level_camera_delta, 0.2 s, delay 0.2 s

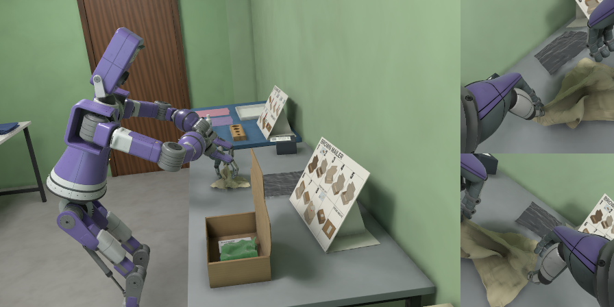R -83 714 1768, 2 100 0, 100 -2 0, 43, tips 15 18 124, 21 75 125, 4 76 126, -13 76 122. L -81 714 1946, 4 100 0, -100 4 0, 0, tips 16 -38 125, 21 -51 126, 6 -48 126, -12 -47 122. Base. Camera 779, -3 33 95, 100 9 0

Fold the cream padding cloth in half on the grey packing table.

R499502502500500500500t500500500i500500500m500500500r500500499 L499504502500500500500t502466483i498519491m499510494r500500500 B500500500
